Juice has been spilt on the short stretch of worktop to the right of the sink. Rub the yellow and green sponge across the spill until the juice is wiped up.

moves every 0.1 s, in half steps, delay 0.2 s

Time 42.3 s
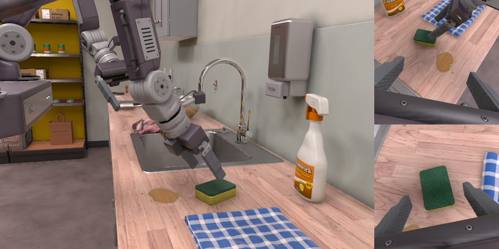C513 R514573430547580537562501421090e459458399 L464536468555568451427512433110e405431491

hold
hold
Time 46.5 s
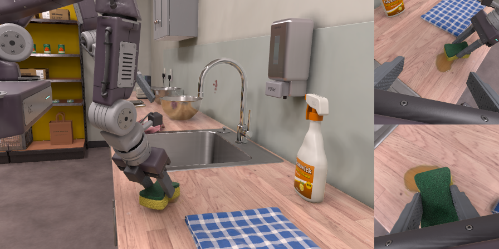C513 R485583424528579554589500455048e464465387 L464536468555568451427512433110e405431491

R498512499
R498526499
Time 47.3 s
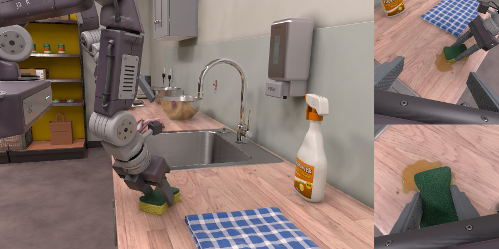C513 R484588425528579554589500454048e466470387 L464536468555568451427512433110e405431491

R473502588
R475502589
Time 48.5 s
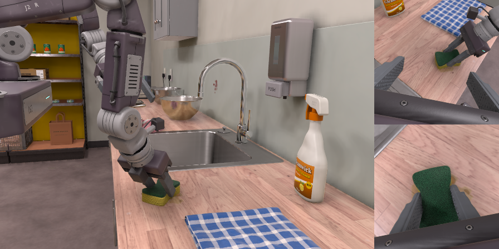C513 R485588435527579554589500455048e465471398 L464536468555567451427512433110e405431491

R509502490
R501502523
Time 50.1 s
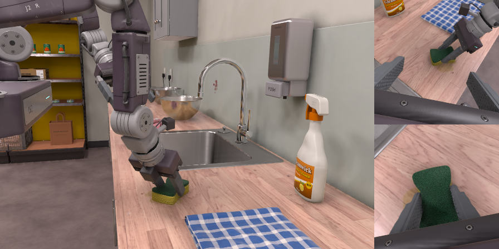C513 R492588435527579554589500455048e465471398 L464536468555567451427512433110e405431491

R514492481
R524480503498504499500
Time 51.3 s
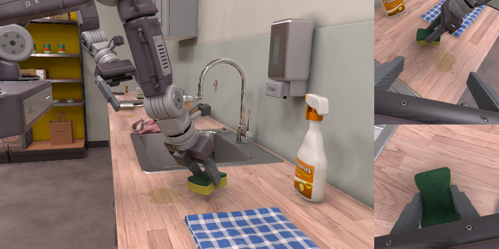C513 R515580437539580545576500435048e463467400 L464536468555568451427512433110e405431491

hold
R506504500500504500500
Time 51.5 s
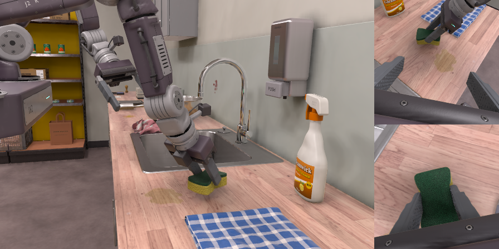C513 R515580437539580546576500435048e463467400 L464536468555568451427512433110e405431491

R515508500500510500500
R519514500500516500500
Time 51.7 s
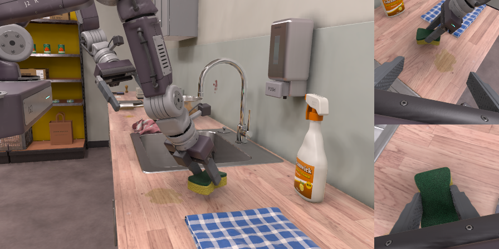C513 R515580436540580546576500435048e463467400 L464536468555568451427512433110e405431491

R518520497500520500500
R513520498500520500500
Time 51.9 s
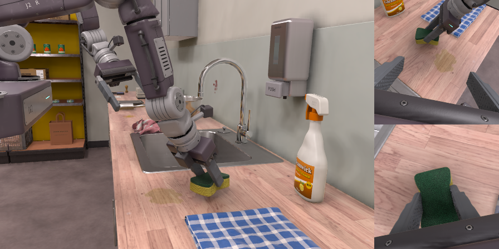C513 R517581437541580544573500431048e463468400 L464536468555568451427512433110e405431491

R509518497500516500500
R507516498501512498500
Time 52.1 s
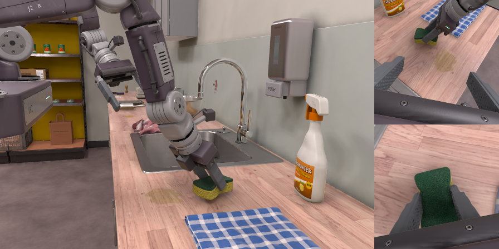C513 R519583436544580542569500427048e464470402 L464536468555568451427512433110e405431491

R504516499
R501508498498504499500
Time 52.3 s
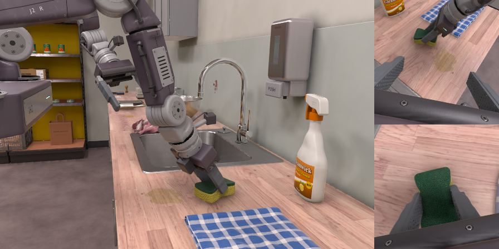C513 R520586436546580539564500423048e464472403 L464536468555568451427512433110e405431491

R499502498
R498500499500500500500
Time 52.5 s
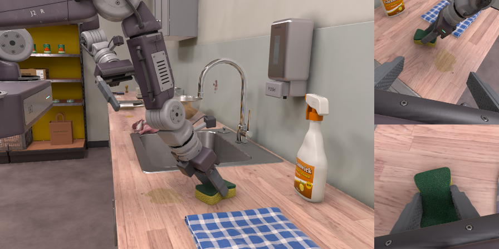C513 R521587436547579538562500422048e465474404 L464536468555568451427512433110e405431491

hold
hold
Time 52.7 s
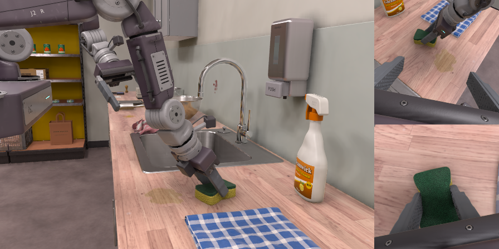C513 R521587436548580537562500421048e464474404 L464536468555568451427512433110e405431491

hold
R498500499500500500540
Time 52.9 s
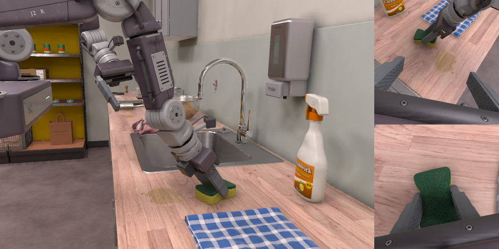C513 R521587436548580537562500421048e464474404 L464536468555568451427512433110e405431491

R498500499500500500540
R498500499500500500540
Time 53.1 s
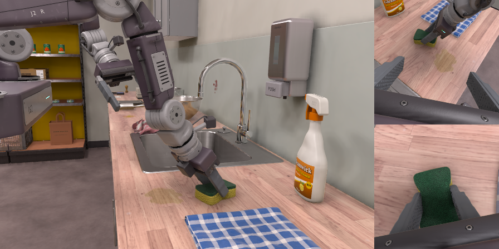C513 R521587436548580537562500421048e464474404 L464536468555568451427512433110e405431491

R498500499500500500531
hold
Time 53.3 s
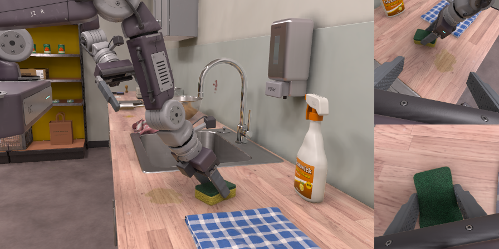C513 R521588436547580537562500421074e465474404 L464536468555568451427512433110e405431491

hold
R495488496
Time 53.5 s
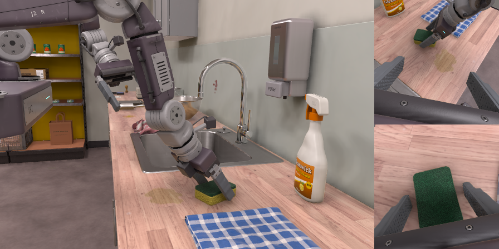C513 R521588436547580537562500421090e465475404 L464536468555568451427512433110e405431491

R488470490
R478448483
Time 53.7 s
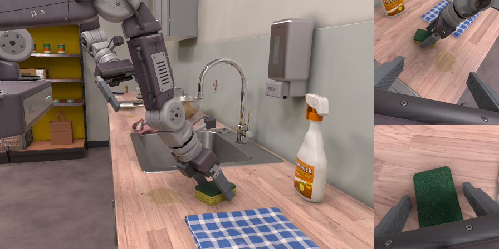C513 R521588436547580537562500421090e465475404 L464536468555568451427512433110e405431491

R468424476
R461410471500500500520
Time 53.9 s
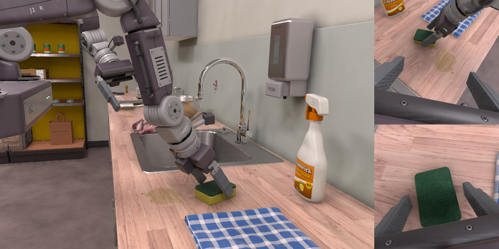C513 R520585435547580537562500421090e464472404 L464536468555568451427512433110e405431491

R459404471
R465416472
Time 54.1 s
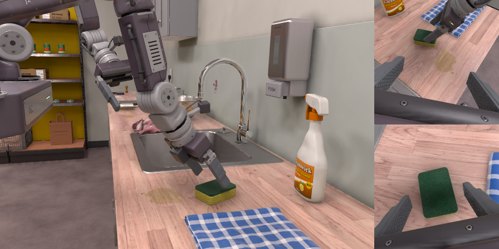C513 R516575432548580537562500421090e461464402 L464536468555568451426512433110e405431491

R473436479
R483462488
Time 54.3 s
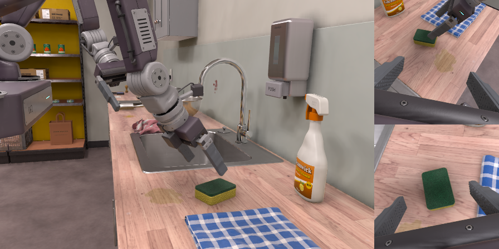C513 R512566429548580537562500421110e456455399 L464536468555567451426512433110e405431491

R491482495
hold
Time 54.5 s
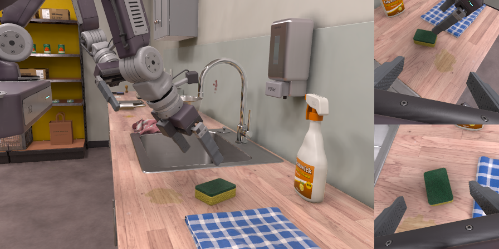C513 R509560427548580537562500421110e452448397 L464536468555567451427512433110e405431491

hold
hold
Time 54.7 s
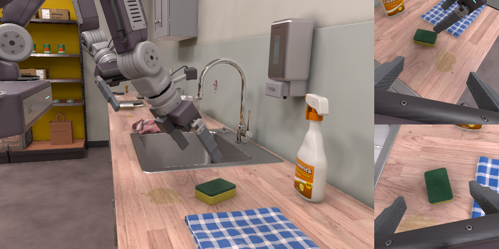C513 R509559427548580537562500421110e451447396 L464536468555568451427512433110e405431491

hold
hold
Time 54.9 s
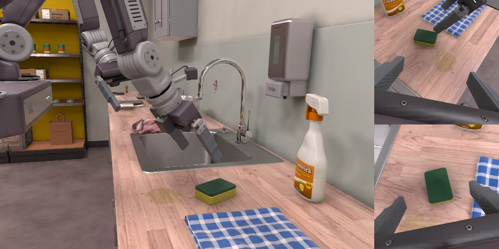C513 R509559427547580537562500421110e451447396 L464536468555568451427512433110e405431491

hold
hold
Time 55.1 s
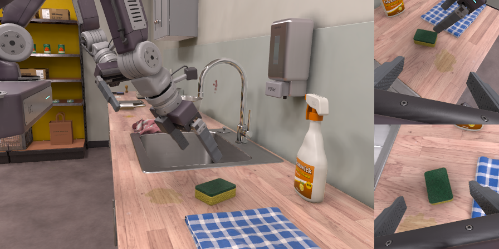C513 R509559427547580537562500421110e451447396 L464536468555568451427512433110e405431491

hold
hold
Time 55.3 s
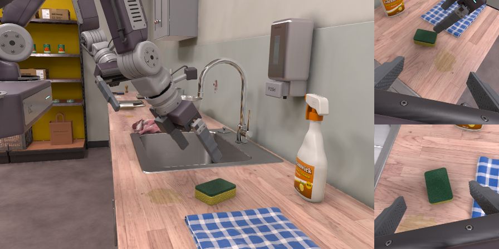C513 R509559427547580537562500421110e451447396 L464536468555568451427512433110e405431491

hold
hold
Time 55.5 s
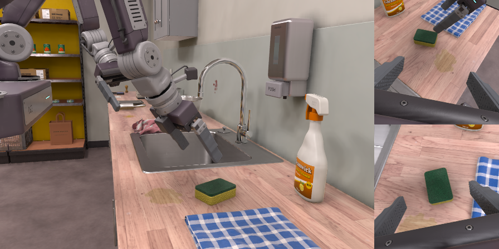C513 R509559427547580537562500421110e451447396 L464536468555568451427512433110e405431491

hold
hold
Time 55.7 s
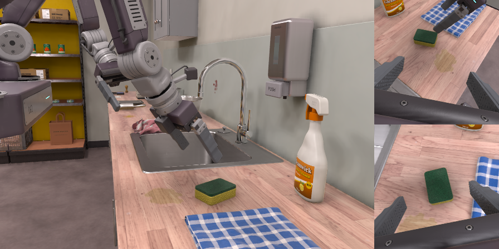C513 R509559427547580537562500421110e451447396 L464536468555568451427512433110e405431491

hold
hold
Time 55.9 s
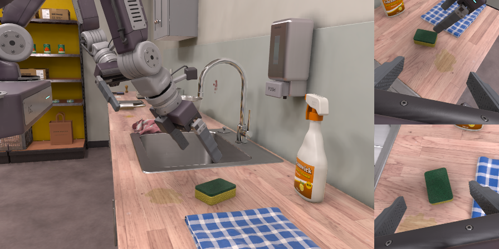C513 R509559427547580537562500421110e451447396 L464536468555568451427512433110e405431491

hold
hold
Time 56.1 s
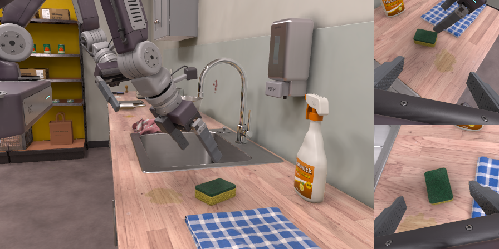C513 R509559427547580537562500421110e451447396 L464536468555568451427512433110e405431491

done
